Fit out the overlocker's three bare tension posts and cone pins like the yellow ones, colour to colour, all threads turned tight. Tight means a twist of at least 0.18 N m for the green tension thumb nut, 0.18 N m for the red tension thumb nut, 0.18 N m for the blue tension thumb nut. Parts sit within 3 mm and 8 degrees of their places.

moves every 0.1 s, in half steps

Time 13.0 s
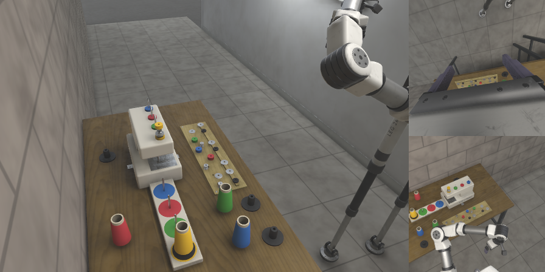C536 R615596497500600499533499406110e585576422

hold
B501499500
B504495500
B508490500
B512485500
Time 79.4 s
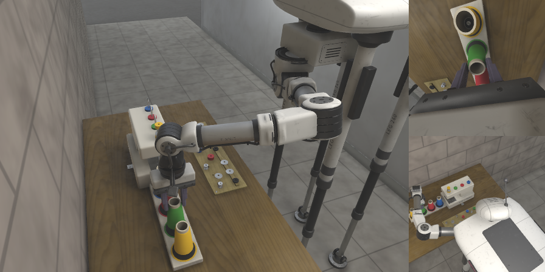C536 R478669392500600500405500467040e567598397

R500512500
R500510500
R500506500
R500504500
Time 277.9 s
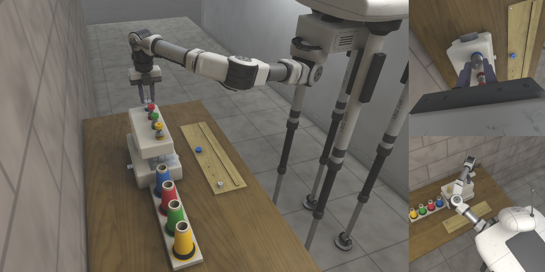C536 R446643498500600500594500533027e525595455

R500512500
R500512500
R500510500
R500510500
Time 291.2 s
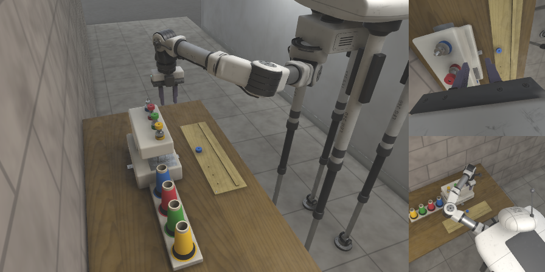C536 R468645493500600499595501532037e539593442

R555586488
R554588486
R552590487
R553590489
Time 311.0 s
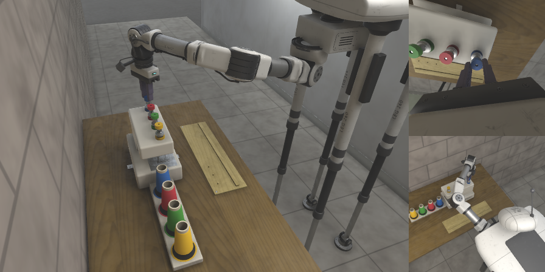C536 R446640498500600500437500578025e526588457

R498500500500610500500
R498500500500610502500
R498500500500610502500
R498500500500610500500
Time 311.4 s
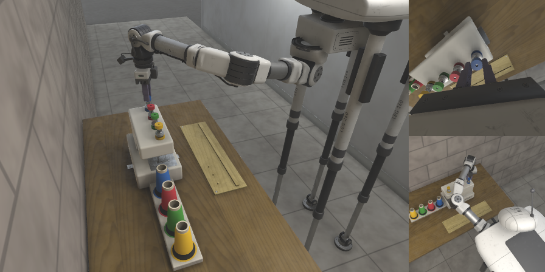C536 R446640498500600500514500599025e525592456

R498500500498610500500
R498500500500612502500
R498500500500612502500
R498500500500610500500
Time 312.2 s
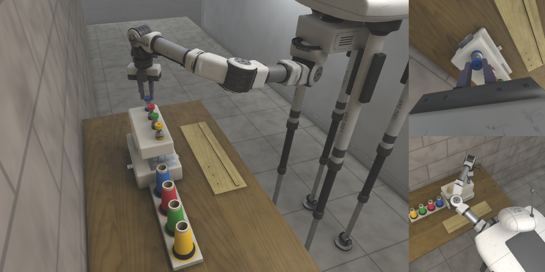C536 R446640498500600500598500479025e524597456

R500502502500612500500
R500502502500610500500
R500502502500610500500
R500502502500612500500
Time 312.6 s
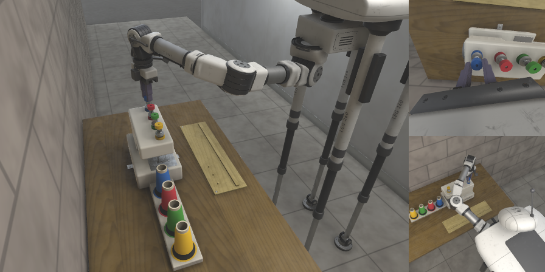C536 R446640498500600500551500414025e523599456

R500502502500612500500
R500502500498608500500
R500502500498592500500
R500502500500566500508
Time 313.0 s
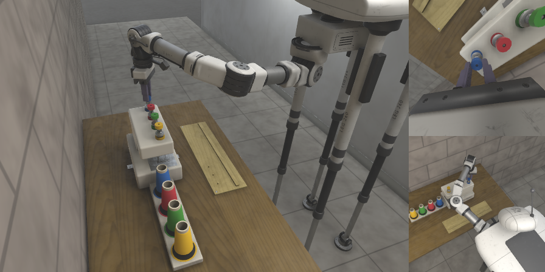C536 R446640498500600500481500402025e523600456

R500500500500512500500
R500500500500460500500
R500500500500420500500e500502500
R500500500500398500500
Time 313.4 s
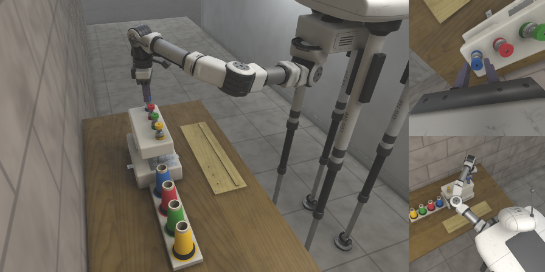C536 R446640498500600500516500401033e523600456

R500500502502390500500
R500500500502390500500
R500500500500390500500
R500500500500390500500
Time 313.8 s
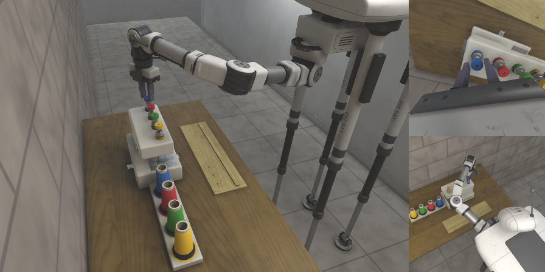C536 R446640498500600500583500444033e523599456

R500500500500390500500
R500500498500388500500
R500500500502388500500
R500500500502390500500
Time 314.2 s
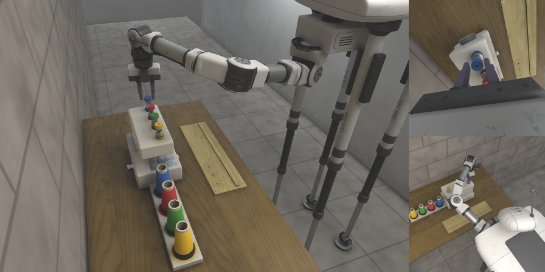C536 R446640498500600500597500523033e524597456

R500500500500390500500
R500500500500390500500
R500500500500390500500
R500500500500388500500
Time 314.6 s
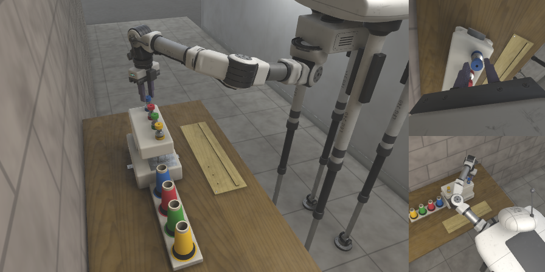C536 R446640498500600500549500587033e525594456

R500498500500388500500
R500500500502390500500e502494500
R500500500500390502500
R500500500500390500500
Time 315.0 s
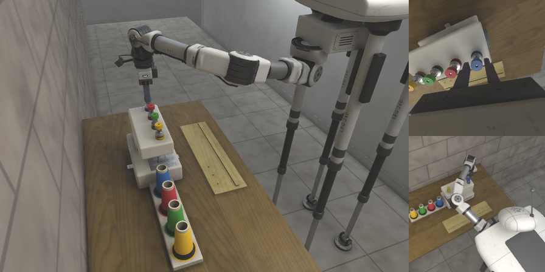C536 R446640498500600500469500595033e525592456

R500498500500390500500
R500500500502390500500
R500500500500390500500
R500500500500388500500
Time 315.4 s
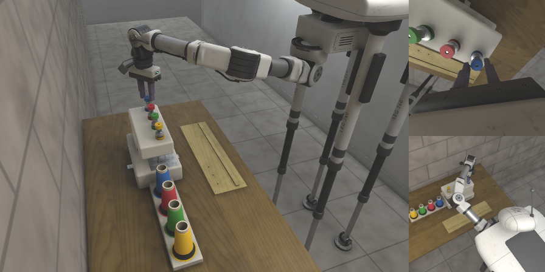C536 R446640498500600500409500542033e526588457

R500500502500388500500
R500500500502390500500
R500500500502390500500
R500500500500392500491
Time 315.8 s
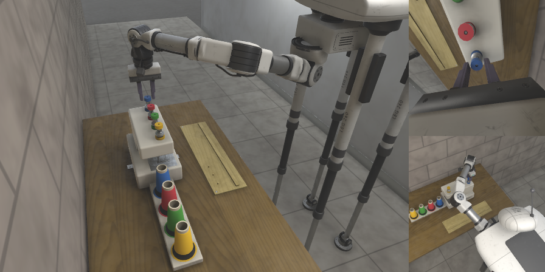C536 R446640498500600500407500462033e527584458

R500500500500408500500
R500500500500430500500
R500500500500460500500
hold
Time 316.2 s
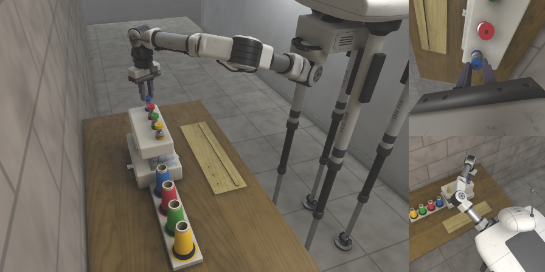C536 R446640498500600500432500427025e527581459

R500500500500498500500
hold
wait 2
R500500500500528500500
R500500500500558500500
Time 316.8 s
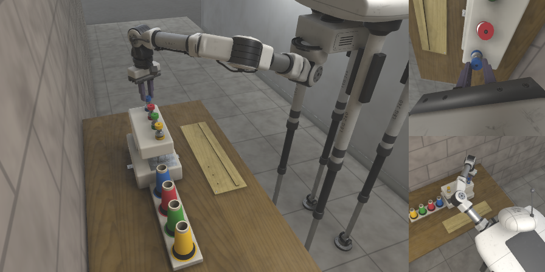C536 R446640498500600500426500432025e527581459

R500500500500584500500
R500500500500600500500
R500500500500608500500e494526491
R500500498498610500500
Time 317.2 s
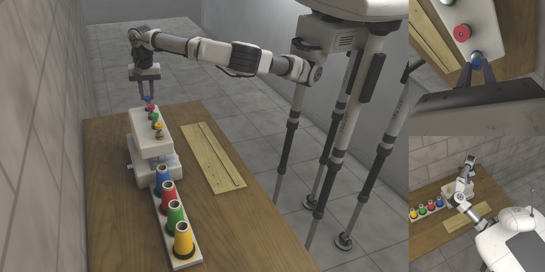C536 R446640498500600500400500496025e526586458

R500500498498612500500
R500500498500612500500
R498500500500610500500
R498500500500610500500
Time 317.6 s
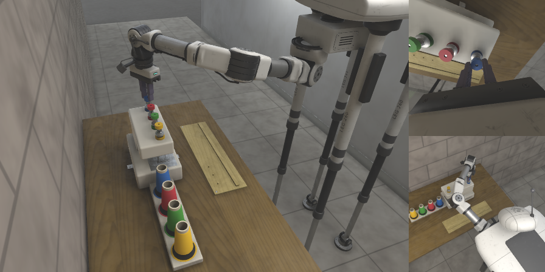C536 R446640498500600500429500571025e526589457

R498500500500612502500
R498500500500612502500
R498500500500610502500
R498500500498610500500
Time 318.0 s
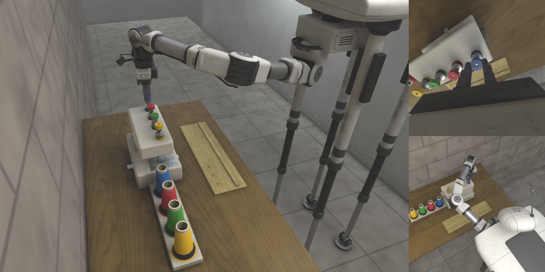C536 R446640498500600500504500600025e525593456

R498500500498610500500
R498500500500610500500
R498500502500612502500
R498500502500612502500
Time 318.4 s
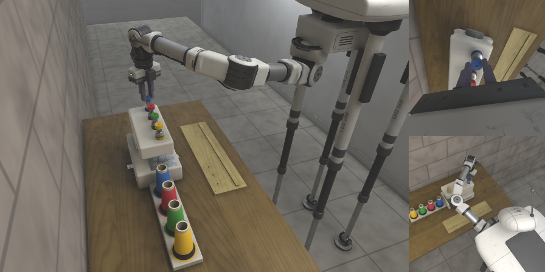C536 R446640498500600500576500565025e524595455

R498500502500610500500
R498500502500610500500
R498500502500612500500
R498500502500612500500
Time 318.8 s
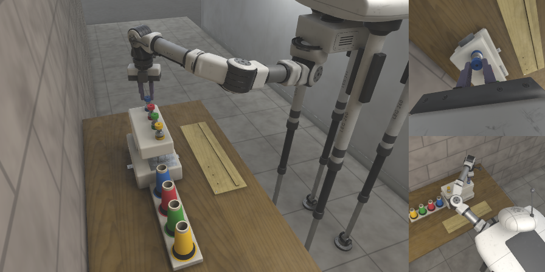C536 R446640498500600500599500489025e524597455

R500500502500612500500
R500500502500610500500
R500500502500610500500
R500500502500612500500
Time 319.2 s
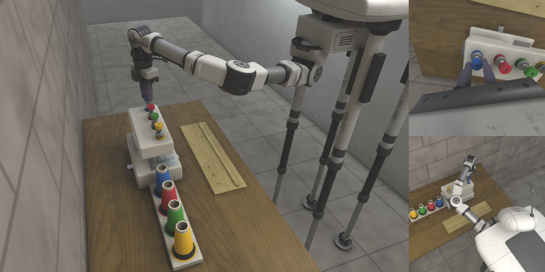C536 R446640498500600500559500419025e523599456

R500500502500612500500
R500500502500608500500
R500500502500592500500
R502500500500566500508
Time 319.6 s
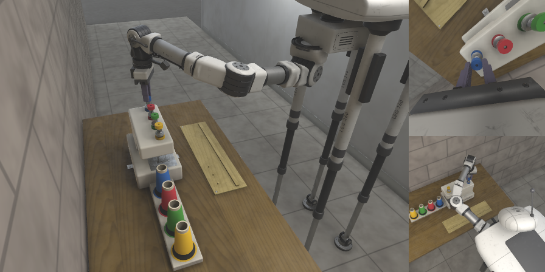C536 R446640498501600500486500401025e523600456

R502500500500514500500
R502500500500460500500
R500500500500418500500e500502500
R500500500500396500500
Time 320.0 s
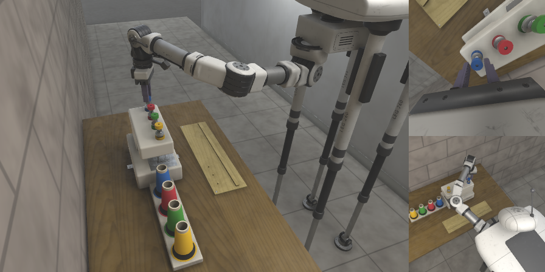C536 R446640498500600500505500400033e523601456

R500502500500390500500
R500500500500390500500
R500498500500390500500
R500498500500390500500
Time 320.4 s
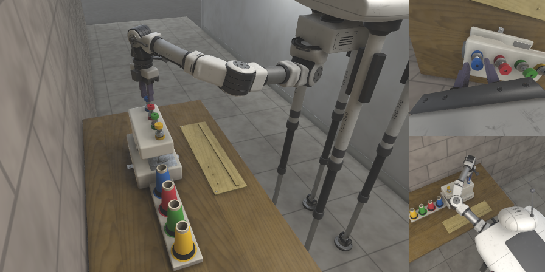C536 R446640498500600500576500435033e523599456

R500500500502390500500
R500502500502388500500
R500500498500388500500
R500500500500390500500
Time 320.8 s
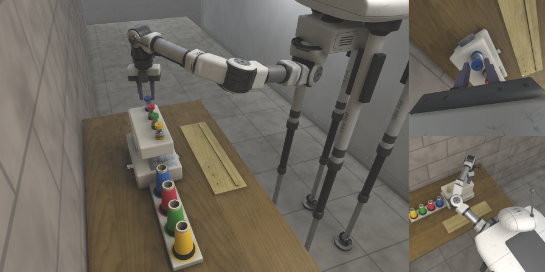C536 R446640498500600500599500513033e524597456

R500500500500390500500
R500500500500390500500
R500500500500390502500
R500500500500388500500
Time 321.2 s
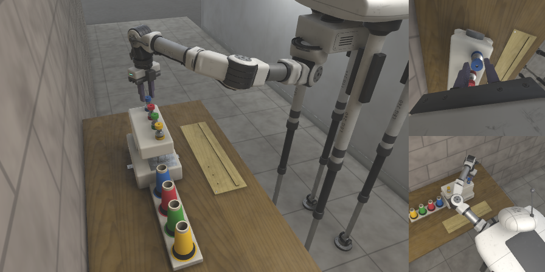C536 R446640498500600500559500581033e525594456

R500498500502388500500e502494500
R500500500502390500500
R500502500500390500500
R500500500500390500500
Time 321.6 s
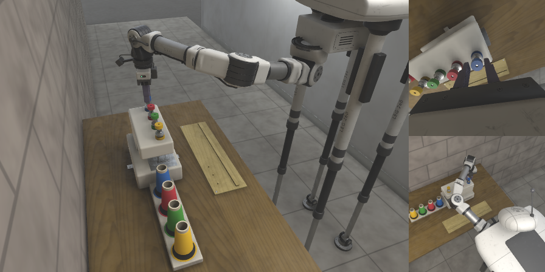C536 R446640498500600500480500598033e525592456

R500498500500390500500
R500498500500390500500
R500500502500390500500
R500500500500388500500
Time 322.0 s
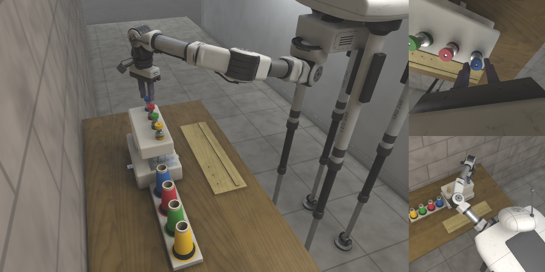C536 R446640498500600500415500552033e526589457

R500500500502388500500
R500500500502390500500
R500500500500390500500
R500500500500392500490
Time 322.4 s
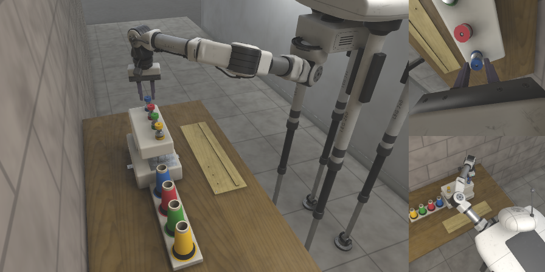C536 R446640498500600500404500473033e526585458

R500500500500408500500
R500500500500430500500
R500500500500460500500
hold
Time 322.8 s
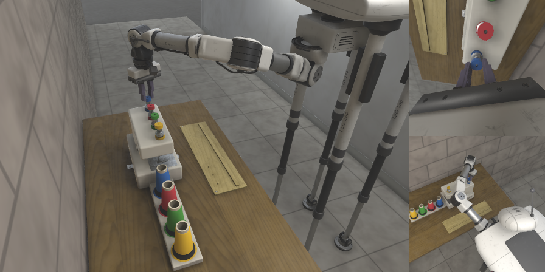C536 R446640498500600500431500428024e527582459

R500500500500498500500
hold
hold
hold
R500500500500528500500
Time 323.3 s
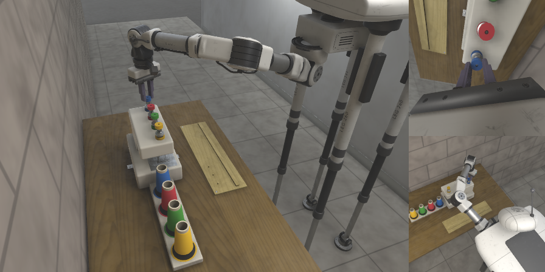C536 R446640498500600500430500429024e527582459

R500500500500558500500
R500500500500584500500
R500500500500600500500
R500500500500608500500
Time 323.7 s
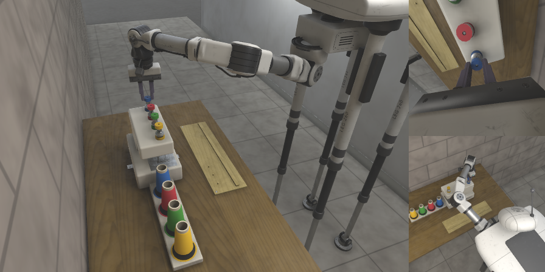C536 R446640498500600500401500486024e527585458

R500500500500610500500
R500500500498612500500
R498500500498612500500e495524495
R498500500500610500500
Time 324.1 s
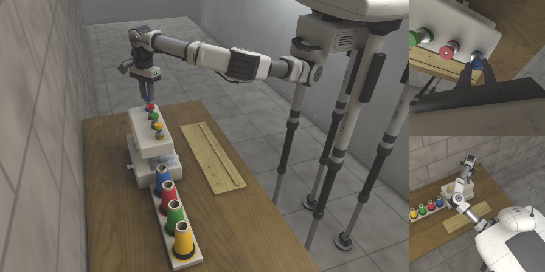C536 R446640498500600500423500564024e526589457

R498500500500610500500
R498500500500610502500
R498500500500610502500
R498500500500612500500
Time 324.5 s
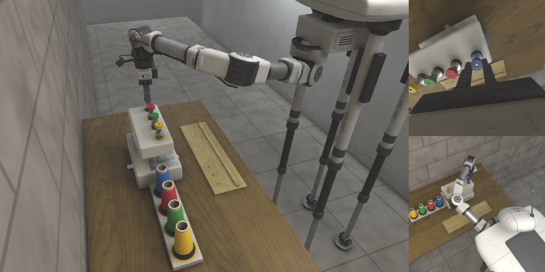C536 R446640498500600500494500600024e525593456

R498500500500612500500
R498500500500610502500
R498500500500610502500
R498500500500610502500
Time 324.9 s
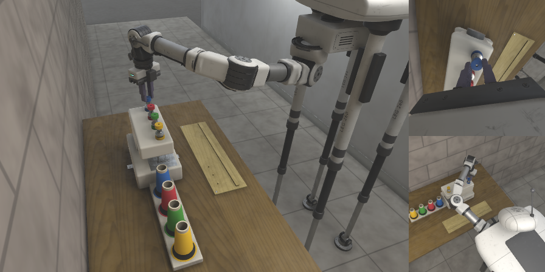C536 R446640498500600500569500572024e524595455

R498500502498612500500
R498500502498612500500
R498500502500610502500
R498500502500610502500
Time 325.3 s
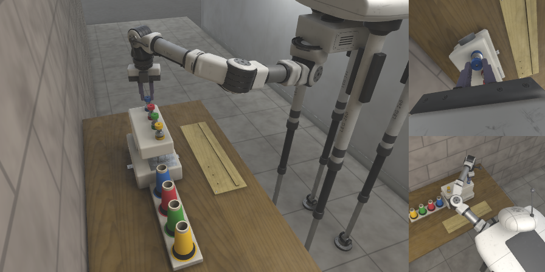C536 R446641498500600500600500499024e524597455

R500500502500612500500
R500500502500612500500
R500500502500610500500
R500500502500610500500
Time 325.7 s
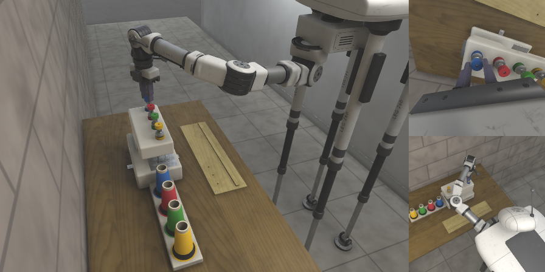C536 R446640498501600500567500426027e523599456

R500500500500482500500
hold
hold
hold
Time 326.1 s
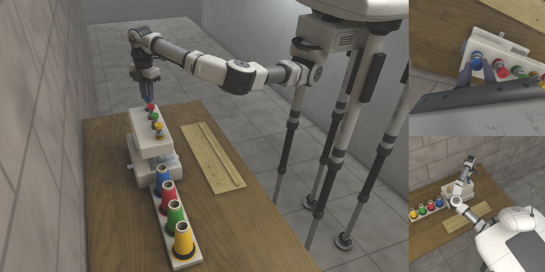C536 R446641498500600500579500439025e523599456

hold
R500500500500502500490
R500500500500504500490
R500500500500506500490
R500500500500506500500
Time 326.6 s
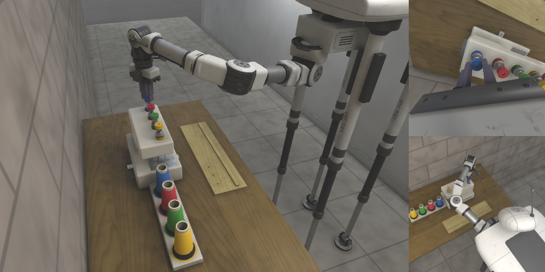C536 R446641498501600500578500438024e523599456

hold
R500500500500506500500
hold
hold
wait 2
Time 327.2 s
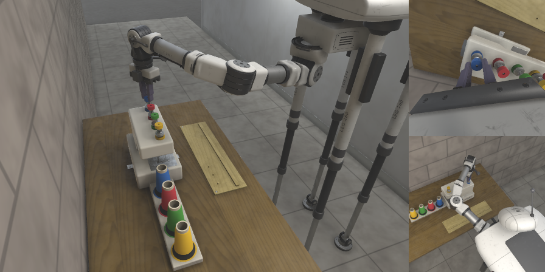C536 R446641498501600500578499437024e523599456

R500500500500504500511
hold
hold
hold
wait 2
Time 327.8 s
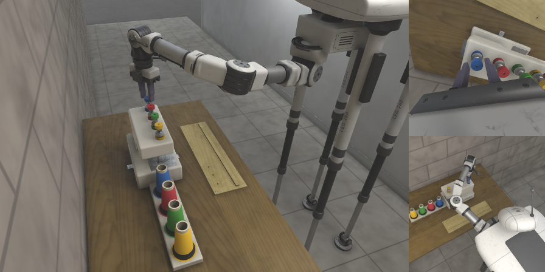C536 R446640498501600500577500436035e523599456

hold
hold
R504476501
R513450505
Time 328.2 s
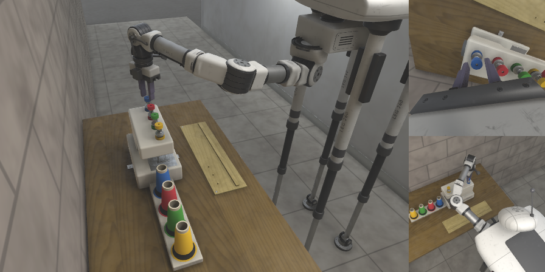C536 R447637498501600500577499436035e524598456

R542436514e522456489
R569436524500500500525e540442477
R579444526e544450474
R575454527
